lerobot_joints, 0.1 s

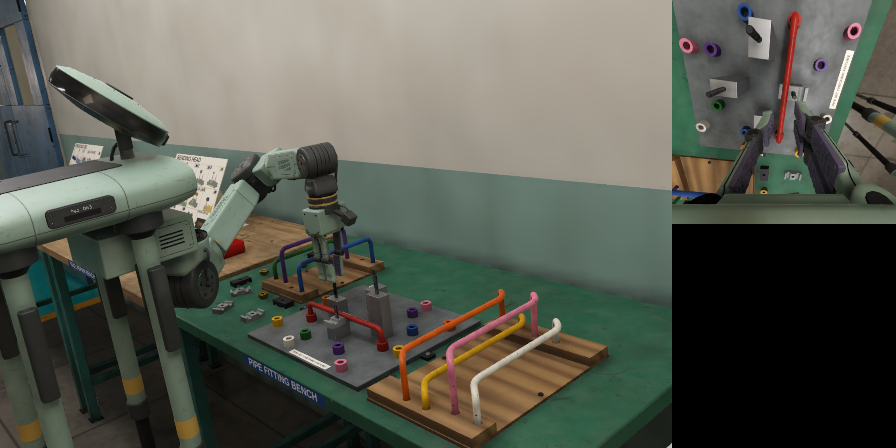R joints -29 114 61 123 54 99 -20, 469 -221 155, 0 0 -100, -99 -12 0, 26. Torso joints 600. Base. Camera -365 -1365 652, 58 77 -27, 77 -62 -13
{"j1.pos": -29.1, "j2.pos": 114.1, "j3.pos": 60.7, "j4.pos": 122.9, "j5.pos": 53.8, "j6.pos": 98.7, "j7.pos": -20.1, "grip.pos": 22, "t1.pos": 599.6, "forward.pos": 0.0, "left.pos": 0.0, "turn_left.pos": 0.0}

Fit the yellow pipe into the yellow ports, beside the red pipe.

{"j1.pos": -20.9, "j2.pos": 115.6, "j3.pos": 62.1, "j4.pos": 116.3, "j5.pos": 54.4, "j6.pos": 100.7, "j7.pos": -31.8, "grip.pos": 22, "t1.pos": 599.4, "forward.pos": 0.0, "left.pos": -0.1, "turn_left.pos": 0.0}
